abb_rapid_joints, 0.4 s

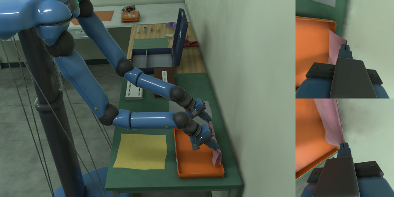R joints 9 19 77 8 -51 -102, 704 -285 135, 71 0 -71, 71 1 71, 2. L joints -33 35 50 -30 -49 135, 703 -84 134, 71 0 -71, 71 0 71, 3. Torso joints 805. Base. Camera 453 -1264 1070, -4 83 -56, 100 1 -5
T_ROB_R: MoveAbsJ [8.6,18.7,77.1,8.0,-51.4,-101.5], vmax, fine, tool0;
T_ROB_R: g_MoveTo 2.2;
T_ROB_L: MoveAbsJ [-32.8,35.2,50.3,-30.4,-49.5,135.4], vmax, fine, tool0;
T_ROB_L: g_MoveTo 2.6;
Set_torso [805.2];
Set_base [0.0,0.0,0.0];

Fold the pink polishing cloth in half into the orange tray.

T_ROB_R: MoveAbsJ [8.7,18.3,77.2,8.0,-51.0,-101.6], vmax, fine, tool0;
T_ROB_R: g_MoveTo 3.5;
T_ROB_L: MoveAbsJ [-32.9,35.2,49.7,-30.8,-49.1,136.0], vmax, fine, tool0;
T_ROB_L: g_MoveTo 3.7;
